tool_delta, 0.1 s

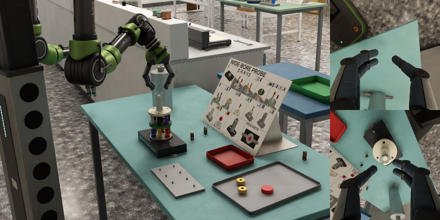R -47 508 1659, -1 100 1, -99 -1 12, 34, tips 0 -26 146, 12 25 147, -12 25 147. L -376 656 2082, 0 100 0, 3 0 100, 30, tips 0 24 145, 12 -23 146, -12 -22 146. Base. Camera 1511, -2 34 94, 100 5 0

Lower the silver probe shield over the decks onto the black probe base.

R445506490499501490501t500500500i500500500m500500500 L500500500500500500501t500499500i500500500m500500500 B500500500
